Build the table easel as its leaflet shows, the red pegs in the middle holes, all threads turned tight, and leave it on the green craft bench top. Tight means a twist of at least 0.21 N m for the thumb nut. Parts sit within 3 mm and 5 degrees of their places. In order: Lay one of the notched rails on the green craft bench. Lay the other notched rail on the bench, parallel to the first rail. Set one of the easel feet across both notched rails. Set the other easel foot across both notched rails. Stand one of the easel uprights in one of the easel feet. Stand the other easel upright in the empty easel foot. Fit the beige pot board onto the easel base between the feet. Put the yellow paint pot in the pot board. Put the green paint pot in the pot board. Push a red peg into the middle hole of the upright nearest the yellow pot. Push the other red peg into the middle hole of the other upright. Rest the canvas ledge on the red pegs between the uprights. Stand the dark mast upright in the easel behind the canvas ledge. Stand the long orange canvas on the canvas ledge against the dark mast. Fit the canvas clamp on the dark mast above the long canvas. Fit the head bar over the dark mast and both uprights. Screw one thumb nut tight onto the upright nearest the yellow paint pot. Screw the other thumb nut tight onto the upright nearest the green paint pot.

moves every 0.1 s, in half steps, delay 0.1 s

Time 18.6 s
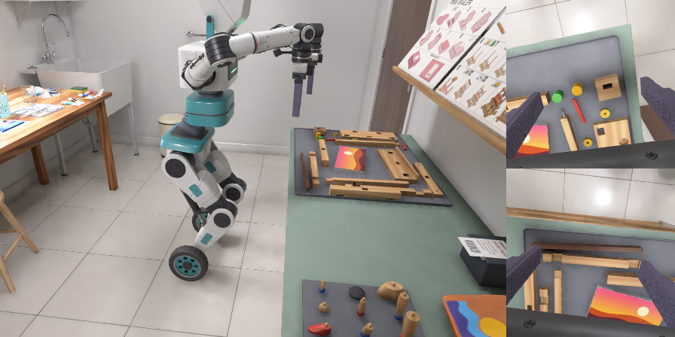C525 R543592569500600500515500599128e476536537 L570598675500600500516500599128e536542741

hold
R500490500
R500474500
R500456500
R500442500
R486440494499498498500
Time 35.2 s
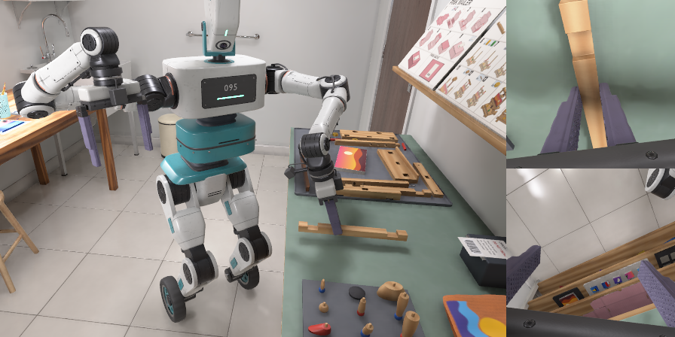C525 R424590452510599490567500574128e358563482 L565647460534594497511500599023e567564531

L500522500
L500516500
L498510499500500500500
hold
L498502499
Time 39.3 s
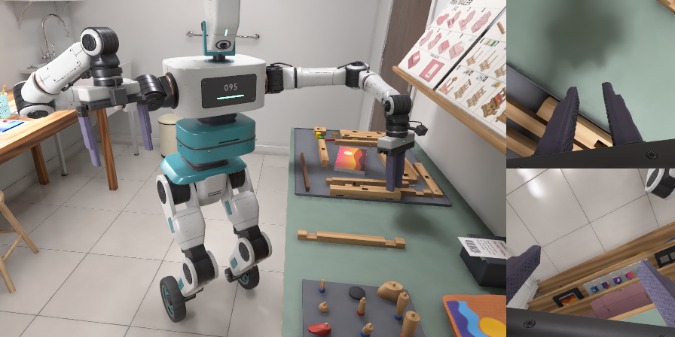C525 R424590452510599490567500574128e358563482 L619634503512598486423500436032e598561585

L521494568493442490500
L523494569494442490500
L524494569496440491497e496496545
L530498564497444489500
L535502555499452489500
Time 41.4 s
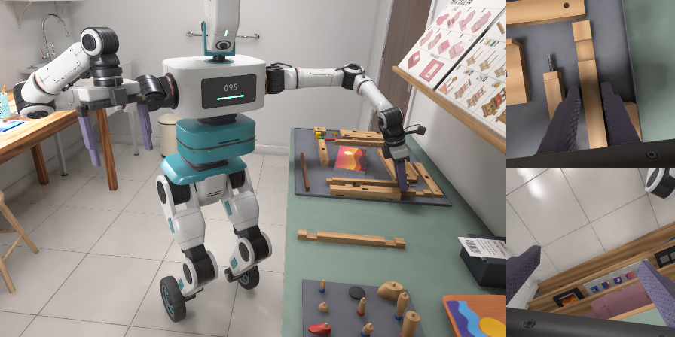C525 R424590452510599490567500574128e358563482 L638648529534594497491500400029e599566602

L500518500
L500510500
hold
hold
L500500500500498500472
hold
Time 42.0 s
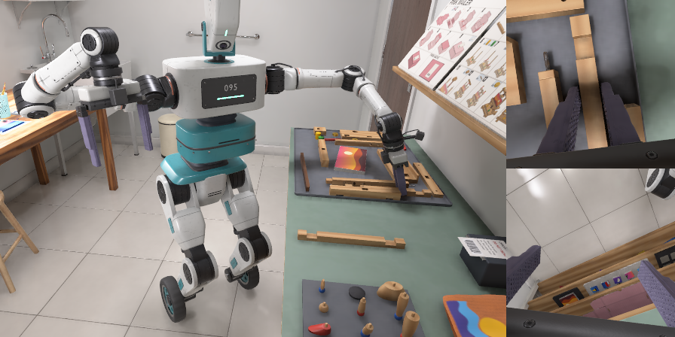C525 R424590452510599490567500574128e358563482 L638652529534594497491500400029e599567601

hold
hold
hold
hold
L500484500e498490506
L500466500e498482506
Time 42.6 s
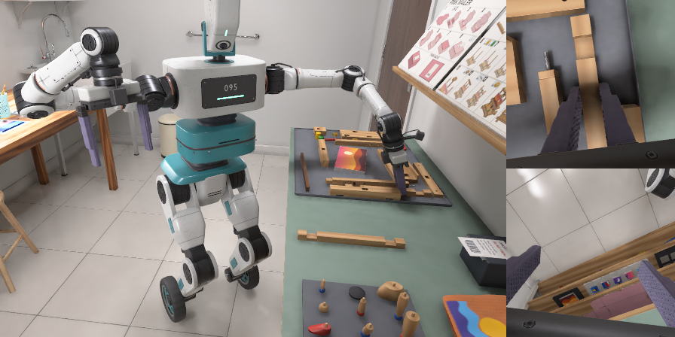C525 R424590452510599490567500574128e358563482 L638652529534594497491500400023e599567601

L498446499
L495436496
L479434478
L458442457500502500500
L435460434
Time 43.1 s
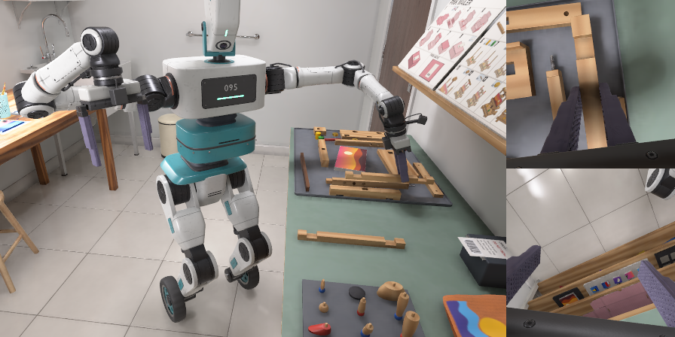C525 R424590452510599490567500574128e358563482 L635636525534594497491500400023e598562602

L419476419
L410486413e495478414
L409486410
L411486411500502500500
L412488411
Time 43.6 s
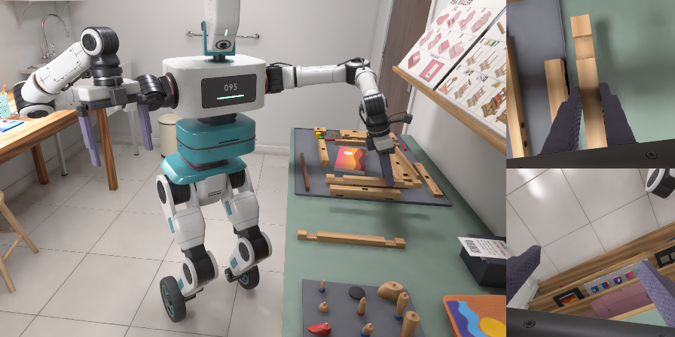C525 R424590452510599490567500574128e358563482 L612630503534594497490500400023e597557581

L415488416
L421490424
L439504442e470498436
L458520457498502501500e477502454
L477528477
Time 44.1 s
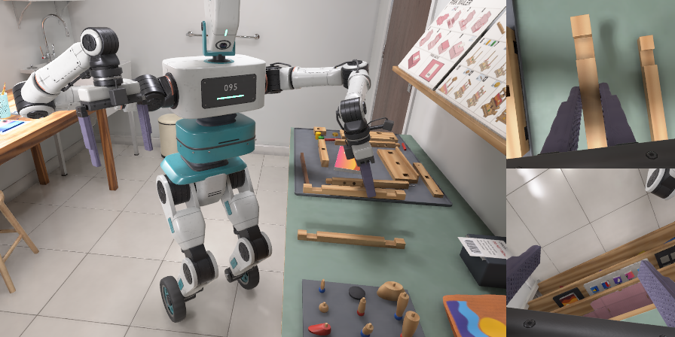C525 R424590452510599490567500574128e358563482 L591630482534594497489500401023e588556556

L493528494
L500520500
hold
hold
hold
hold
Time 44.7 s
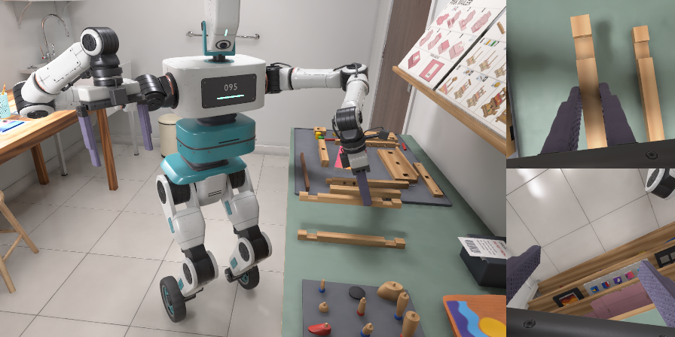C525 R424590452510599490567500574128e358563482 L590634481534594496489500401023e588558555

L502506515
L504518532
L505530549
L506536562
L507540564
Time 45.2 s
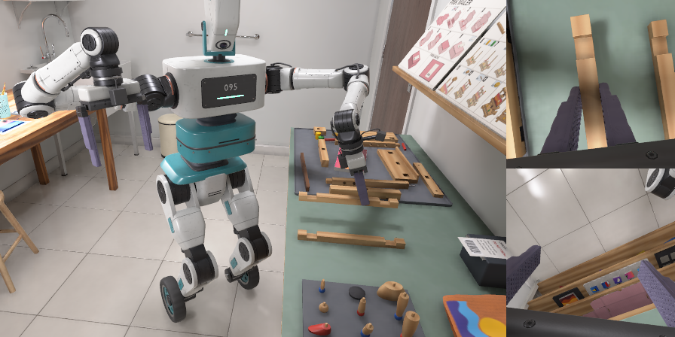C525 R424590452510599490567500574128e358563482 L591639489534594496489499401023e591559560

L507542558501498502500
L504542537
L502540515502500501500
L499534504
L500522500
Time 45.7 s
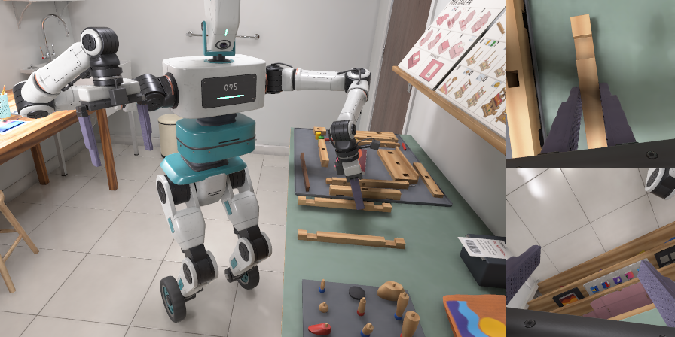C525 R424590452510599490567500574128e358563482 L592650500533594497489500401023e595564569

L500512500
L500506500
hold
hold
L500502500500500500515
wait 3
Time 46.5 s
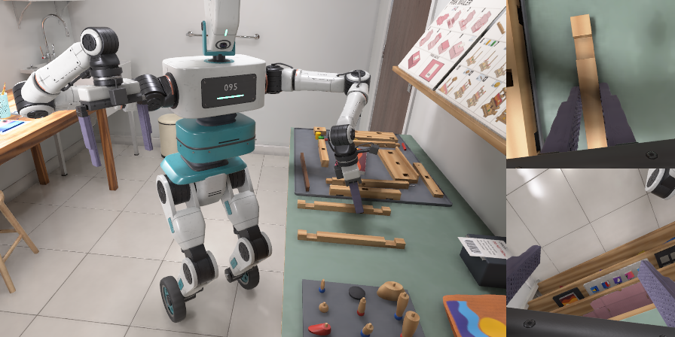C525 R424590452510599490567500574128e358563482 L592653500534594497490500401023e595565568

hold
hold
L500496500
L500484500
L500470500
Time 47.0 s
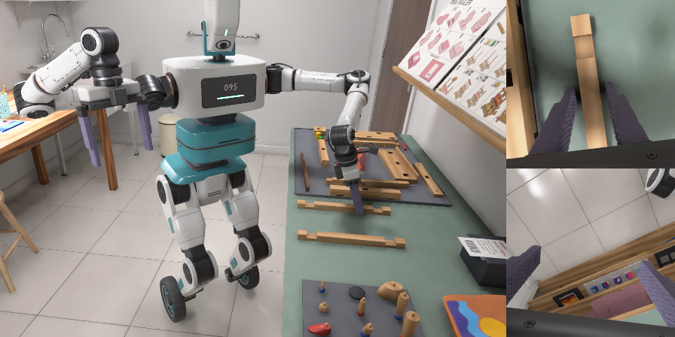C525 R424590452510599490567500574128e358563482 L592653500534594497490500401038e595565568

L501454502499500502500e501472511
L504446509501500504500
L514444531503500513500
L524448554504500524500
L532454571502498532500
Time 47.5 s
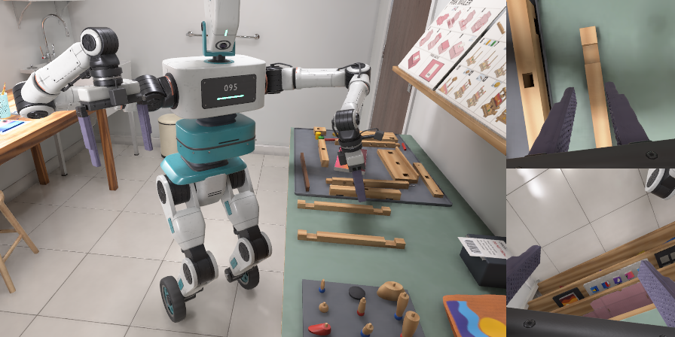C525 R424590452510599490567500574128e358563482 L594641503529596497489500401038e596560575

L533462576503498534500
L530478564504500530500
L522494550504500522500
L513512528503500513500
L506522510
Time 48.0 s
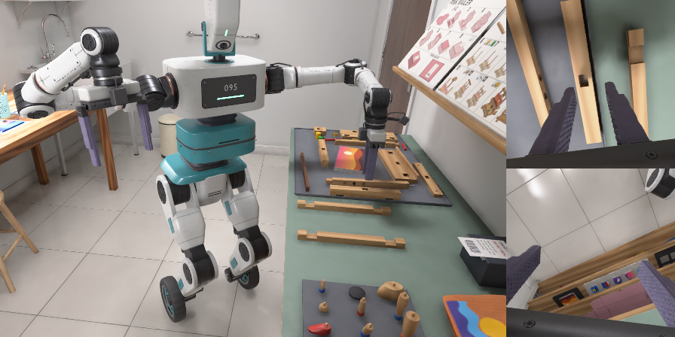C525 R424590452510599490567500574128e358563482 L601633520502600500490500401038e599561596

L499518502
hold
hold
hold
L502518499
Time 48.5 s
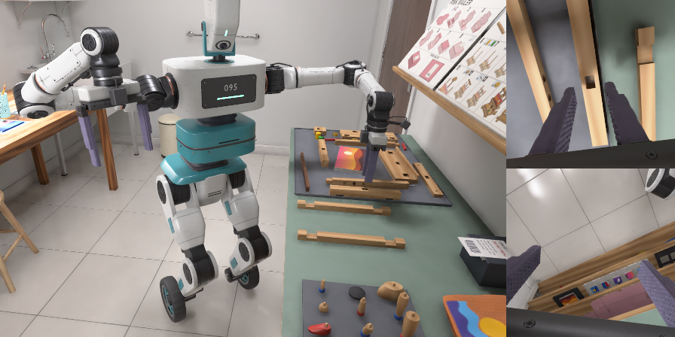C525 R424590452510599490567500574128e358563482 L602636522500600500490500401038e599562597

L504536499
L502544501
L499544502
L500540500
L502536501
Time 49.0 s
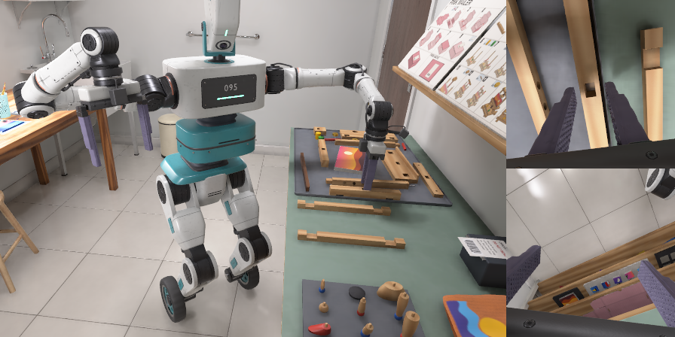C525 R424590452510599490567500574128e358563482 L602646522500600500490500401038e599565596

L500528500
L500518500e500498494
L500510500
hold
hold
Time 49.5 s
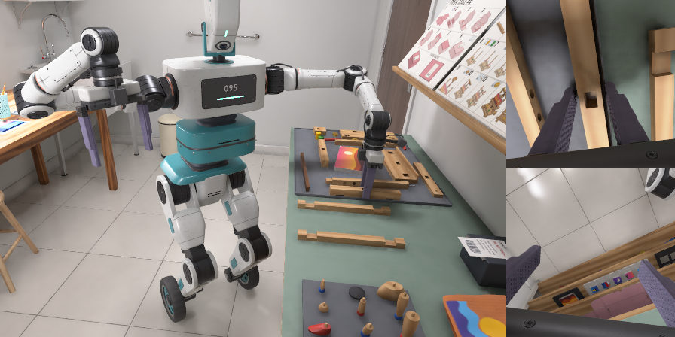C525 R424590452510599490567500574128e358563482 L603651522500600500490500401038e599566595

L500500500500500500462
hold
hold
hold
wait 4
L500484500
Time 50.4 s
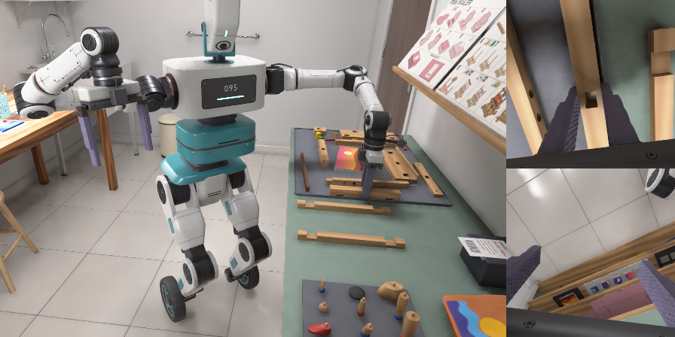C525 R424590452510599490567500574128e358563482 L602651522500600500490500401028e599566595

L500466500
L500448500
L499438498500502500500
L494438484500514500500
L491448466500530500500
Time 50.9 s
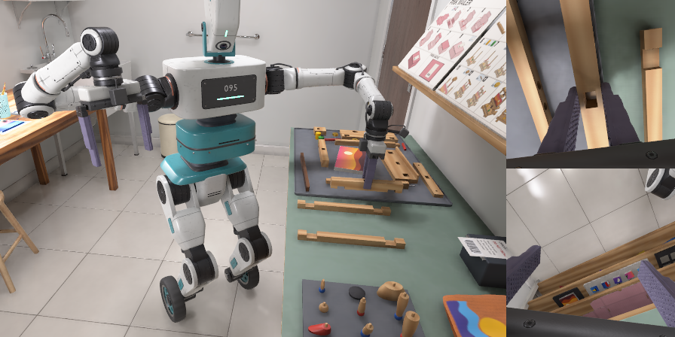C525 R424590452510599490567500574128e358563482 L602641522500600500489500401028e599563596

L487470449500544500500
L482492437500554500500
L479504434501558498500
L479506432500560500500
L479504432498560499500e487498434
